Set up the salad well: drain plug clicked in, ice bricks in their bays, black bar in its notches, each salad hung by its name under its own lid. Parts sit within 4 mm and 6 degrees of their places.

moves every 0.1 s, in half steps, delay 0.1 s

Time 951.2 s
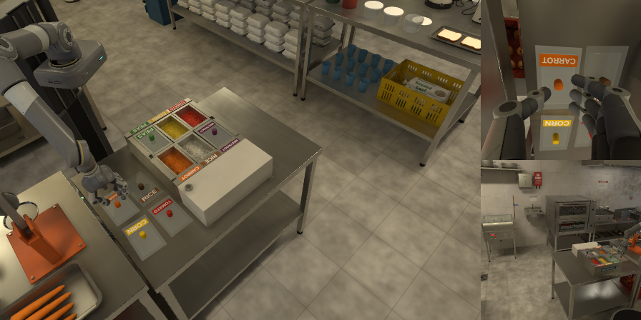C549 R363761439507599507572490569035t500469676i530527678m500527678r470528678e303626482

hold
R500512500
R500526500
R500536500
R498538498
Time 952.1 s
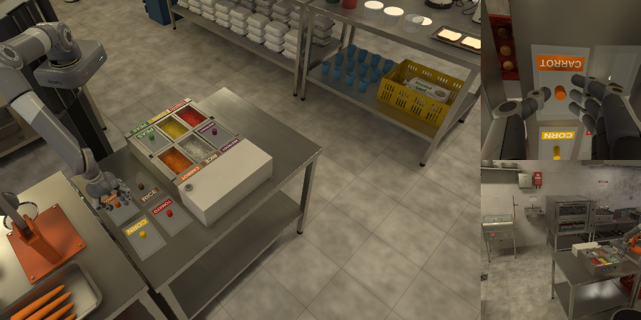C549 R362771438507599507572490569034t500470676i530527678m500527678r470528678e305633480

Rt500501500i500501500m500501500r500501500
Rt500502499i500501499m500500499r500500499
R502502502500500500500t500504498i500500499m500497498r500500499
R502498502t500507498i500496499r500496499
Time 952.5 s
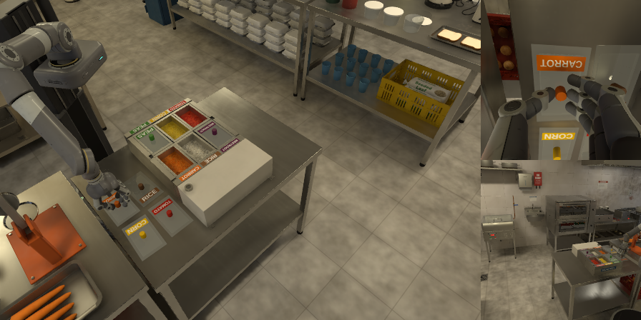C549 R362771438507600507572490569021t500477675i530521678m500522678r470522678e305633480

R502482502t500506498
R502458500m500495499
R511428507t500505499i500498500m500494499r500498500e492452517
R528406517e497438524
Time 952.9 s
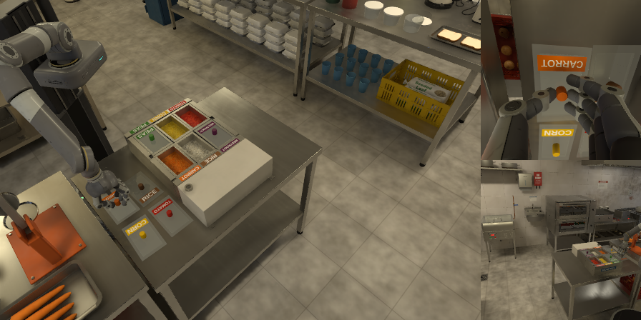C549 R363765439507600506572490569018t500480674i530518677m500522678r470518677e304626482

R551402532e515434530
R571408546t500505498i500499500m500493498r500498500e531440532
R588424556t500506498i500498500m500492498e543452529
R598438561e553464526
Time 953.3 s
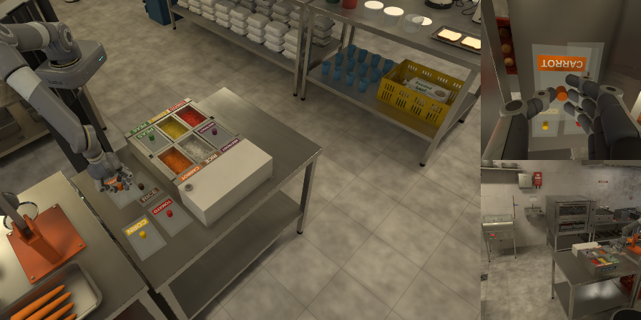C549 R376745447507600506572490569018t500480675i530516677m500522678r470517677e310613489

R605456566e560478523
R609468567r500499500e564490521
R609478567m500491498e570498520
R609486569e572506518
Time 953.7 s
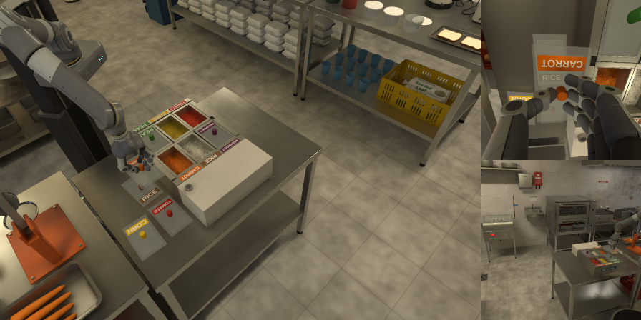C549 R396736459507600506572491569018t500481675i530515677m500522678r470516677e320610493

R599500564e569514516
R584510554e561520513
R558514537e545520507
R536516522
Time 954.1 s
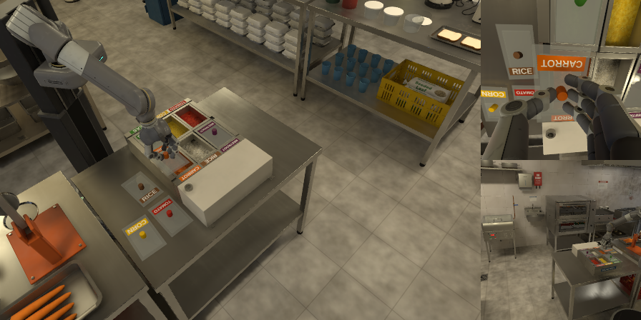C549 R418736473506600507572491568018t500481675i530515677m500521679r470515677e335613497

R515514508
R504510502
hold
hold
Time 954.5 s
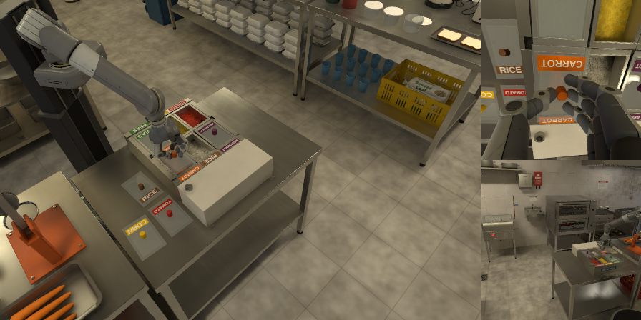C549 R423739476507600507572490569018t500481675i530515677m500521679r470515677e340615497

R500498500
hold
R500502500
R496510496504500498500
R495520493506500497500t500505499m500493498
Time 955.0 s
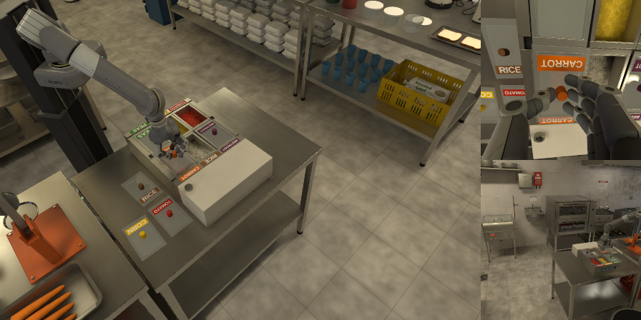C549 R423739476507600507572490569018t500481675i530515677m500521679r470515677e340615497

R497522494t500502500m500498499
R498518500t500499500i500501500m500501500r500501500
R500508502t500498500i500503500m500502500r500503500
Rt500496499i500504500m500503500r500504500
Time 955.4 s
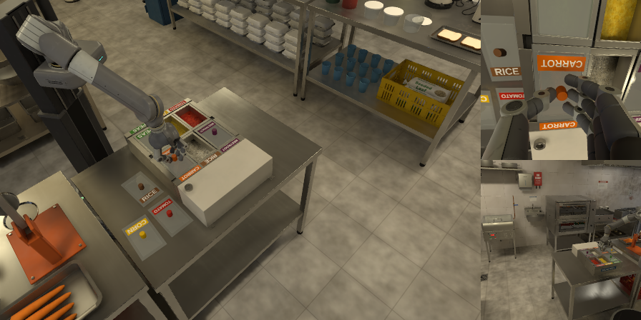C549 R422743475508599510572487568019t500480676i530515677m500522679r470515677e339619495

Rt500495500i500505500m500504500r500505500
Rt500494500i500508501m500504499r500508501
Ri500507501r500507501
Rt500495500i500506501m500501499r500506501
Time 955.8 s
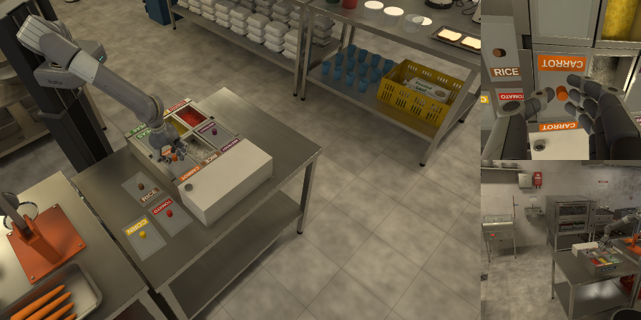C549 R422744475509599509572487568028t500475675i530522677m500526679r470522677e339619494

R500496500t500496501
R500480500t500496501
R500464498i500502500m500501500r500502500
R497460492t500499500
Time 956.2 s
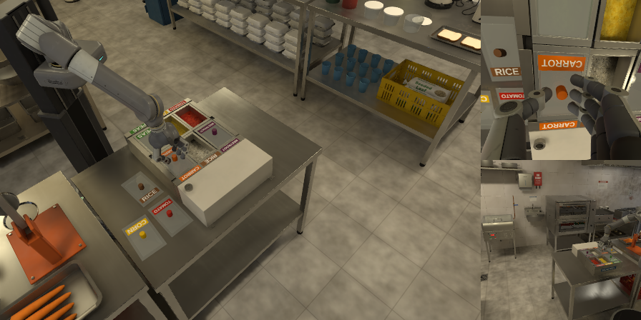C549 R422742475508599510572487568033t500471676i530526678m500527678r470526678e339618495

R491470477500502500500
R482486448500506500500
R473502420498514500500
R463516399496522498500e477528473
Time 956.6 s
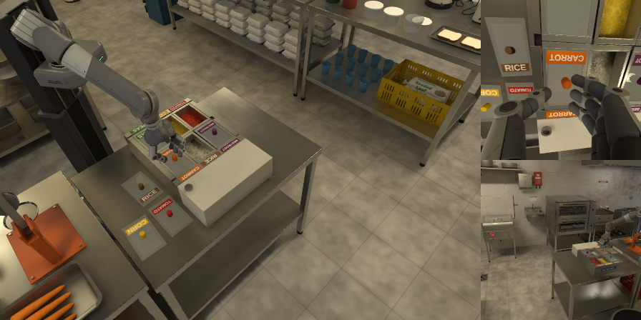C549 R420736469509599509573487567034t500470676i530527678m500528678r470527678e336615495

R460524389494528497500e475536471
R459530387492534497500
R461534387492536497500
R460538389492536499500
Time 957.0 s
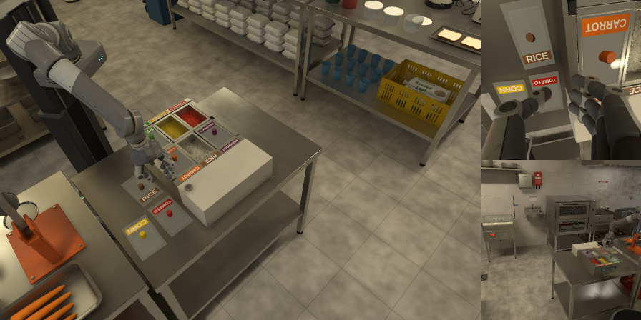C549 R412740445512599503586488550034t500470676i530527678m500528678r470527678e331623489

R458540389492534499500
R460544391492532499500
R464546395492528499500
R470546410492520501500
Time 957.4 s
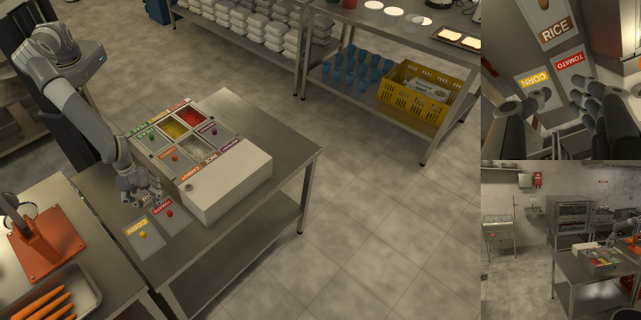C549 R402749421512599496596490527034t500470676i530527678m500528678r470527678e331635485

R476542427494512501500
R485534452
R491524475
R497514490
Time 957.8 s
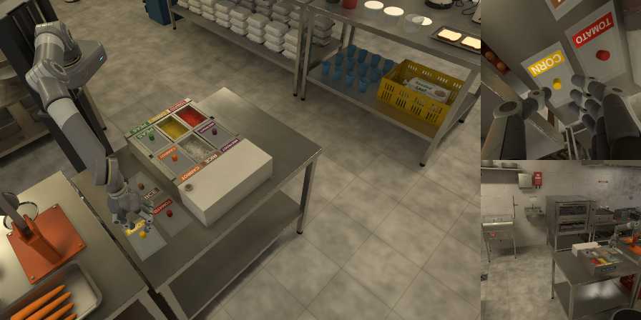C549 R397758404511599492598491517034t500470676i530527678m500528678r470527678e334651483

R500508498
hold
R500500500
hold
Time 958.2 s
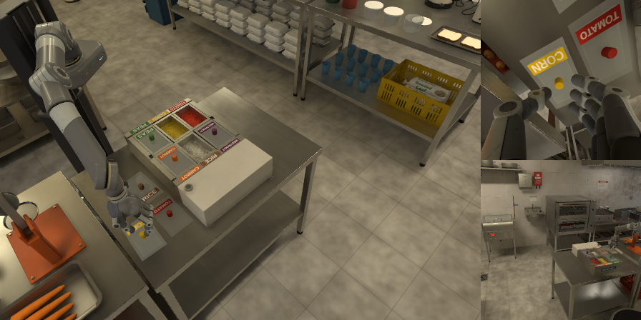C549 R396761403511599491598491518034t500470676i530527678m500528678r470527678e335654483

hold
R500514498
R500528496
R502536498
R502538498
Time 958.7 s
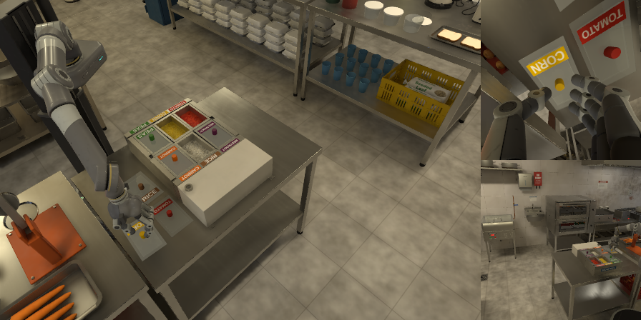C549 R396765402511599491598491518034t500470676i530527678m500528678r470527678e336659483

R500534500
R500526500t500504500i500497500m500496500r500496500
R500512500t500512500i500489500m500488500r500489500
Rr500489500
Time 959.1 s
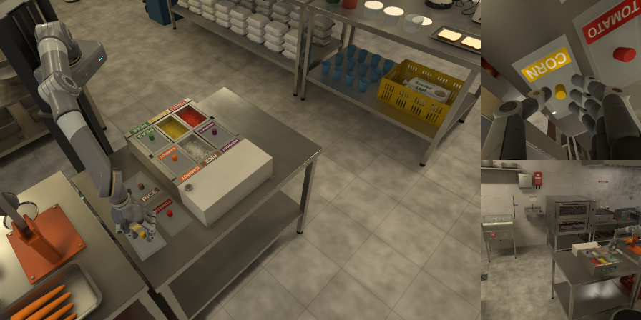C549 R397771402511599491598491518034t500471676i530527678m500527678r470527678e337664483

Rt500502500i500499500m500499500r500499500
Rt500504498i500500499m500499499r500500499
Rt500506497i500500499m500497498r500499499
R500500500t500507497i500497499
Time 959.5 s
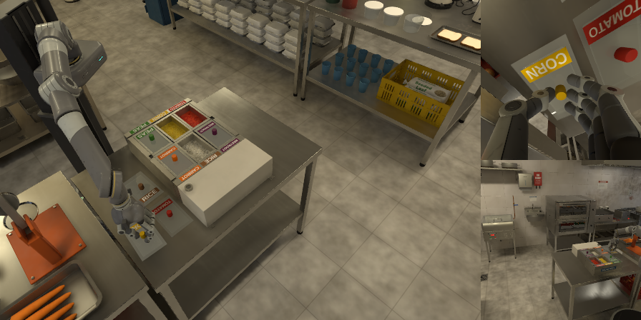C549 R396771402511599491598491518020t500478675i530520677m500521678r470520677e337664483

R502482500t500507498m500495499
R502460504i500497500r500498500
R502432520e475424489
R503416541m500492498r500498500e466396494
